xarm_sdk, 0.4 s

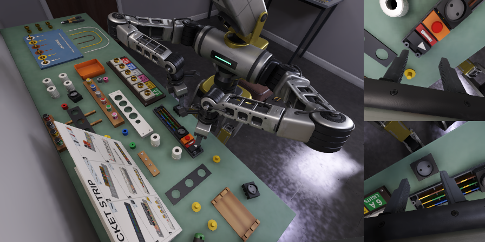R 237 -101 89, -16 7 -98, 43 90 0, 53. L 336 93 93, 2 -3 -100, -93 -36 -1, 54. Base. Camera 720 251 696, -51 -34 -79, -64 76 9
right.set_servo_cartesian([237.0, -101.3, 88.6, -179.9, -10.2, 154.3])
right.set_gripper_position(413)
left.set_servo_cartesian([336.4, 92.7, 93.3, -179.7, -1.7, -68.9])
left.set_gripper_position(416)
base.move(0.0, 0.0, 0.0)

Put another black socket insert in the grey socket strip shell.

right.set_servo_cartesian([224.4, -96.1, 64.9, -180.1, -12.0, 167.5])
left.set_servo_cartesian([341.2, 201.0, 93.1, -179.7, -5.7, -68.5])
base.move(0.0, -0.1, 0.0)
